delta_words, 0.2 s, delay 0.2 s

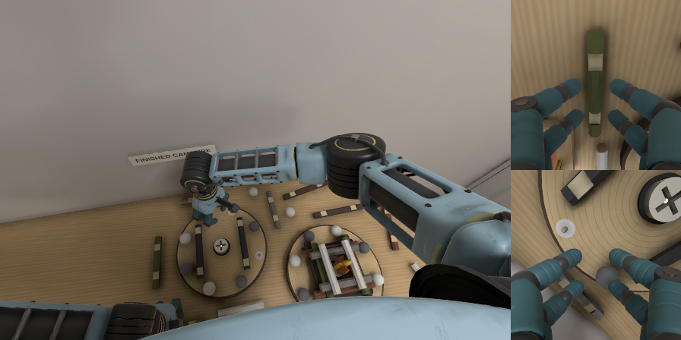R -121 636 273, -1 100 2, -47 2 -88, 25, tips 19 -21 131, 19 20 131, -19 21 131, -19 -21 131. L -193 658 -9, 0 100 0, -15 0 99, 26, tips 18 21 131, 19 -21 131, -19 -21 131, -19 21 131. Base. Camera 1463, 0 84 55, 100 0 0

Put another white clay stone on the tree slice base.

R right 95 up 2 away 47 tipaway 3 cw 34 tipleft 2 open 1t500500500i500500500m500500500r500500500 L right 1 tipaway 0 close 1t500500500i500499500m500500500r500500500 B500500500
